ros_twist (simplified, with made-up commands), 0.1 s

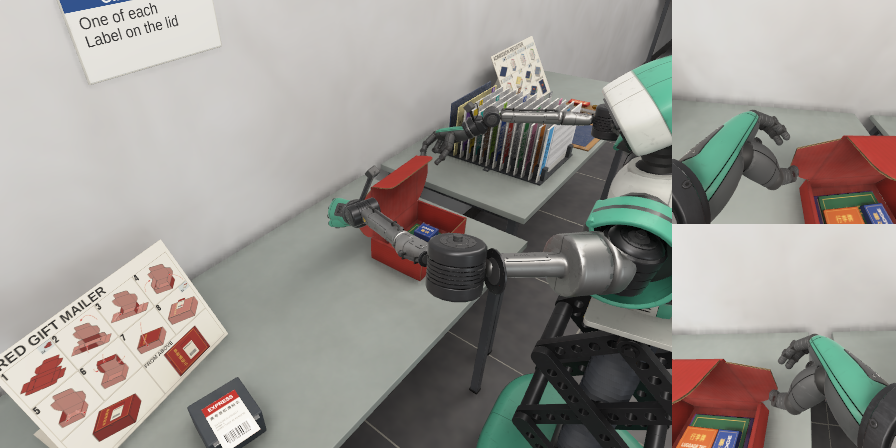R 638 -267 201, 19 67 -71, 96 -29 -1, 43, tips 15 18 124, 23 75 125, 6 76 125, -10 40 66, -22 39 59. L 672 131 203, 9 -69 -72, -99 -13 0, 42, tips 15 -18 124, 24 -75 125, 6 -75 125, -10 -40 67, -21 -39 59. Base. Camera 62 977 930, 50 -63 -59, -81 -59 -6

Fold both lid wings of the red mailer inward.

right_twist: {linear: {x: -0.001, y: 0.095, z: 0.002}, angular: {x: 0.00, y: 0.00, z: 0.00}}
right_gripper: {position: 0.043}
right_thumb: {thumb_x: 0.000, thumb_y: 0.000, thumb_z: 0.000}
right_index: {index_x: 0.000, index_y: 0.000, index_z: 0.000}
right_middle: {middle_x: 0.000, middle_y: 0.000, middle_z: 0.000}
right_ring: {ring_x: 0.000, ring_y: 0.000, ring_z: 0.000}
right_little: {little_x: 0.000, little_y: 0.000, little_z: 0.000}
left_twist: {linear: {x: -0.001, y: -0.096, z: 0.008}, angular: {x: 0.00, y: 0.00, z: 0.00}}
left_gripper: {position: 0.041}
left_thumb: {thumb_x: 0.000, thumb_y: 0.000, thumb_z: 0.000}
left_index: {index_x: 0.000, index_y: 0.000, index_z: 0.000}
left_middle: {middle_x: 0.000, middle_y: 0.000, middle_z: 0.000}
left_ring: {ring_x: 0.000, ring_y: 0.000, ring_z: 0.000}
left_little: {little_x: 0.000, little_y: 0.000, little_z: 0.000}
cmd_vel: {linear: {x: 0.000, y: 0.000}, angular: {z: 0.00}}
